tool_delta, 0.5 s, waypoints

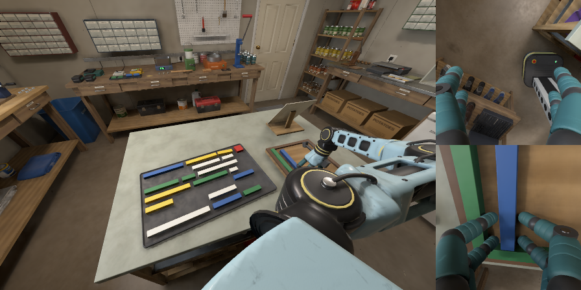R 420 567 431, -13 99 -5, 95 13 29, 25, tips 19 -21 130, 19 21 130, -19 21 131, -19 -21 131. L -530 310 -153, 0 100 0, 68 0 73, 112, tips 19 66 131, 19 -66 131, -19 -66 131, -19 66 131. Base. Head -47 42. Camera 614, 0 67 74, 100 0 0

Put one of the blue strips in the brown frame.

R498472500511501500503t500499501i500501500r500500500 L500500500500500500500 B500500500
